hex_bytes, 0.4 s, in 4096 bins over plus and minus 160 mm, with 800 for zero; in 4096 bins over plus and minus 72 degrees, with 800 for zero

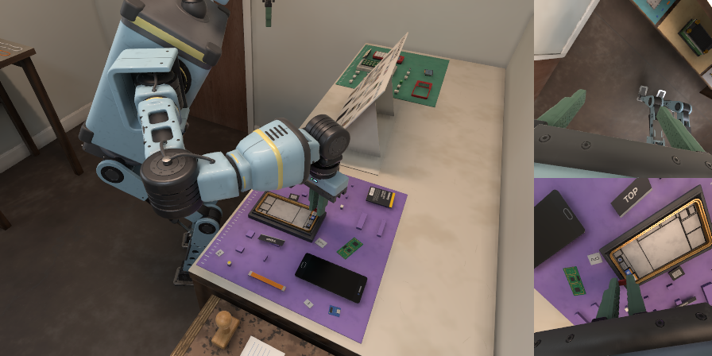R 121 625 573, 1 100 0, -70 1 72, 12. L 6 480 1451, 0 100 0, 1 0 -100, 110. Base. Camera 689, 0 68 74, 100 0 0

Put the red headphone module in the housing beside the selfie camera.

99A8038B27FE7FD637E99800800800800800800000800800800
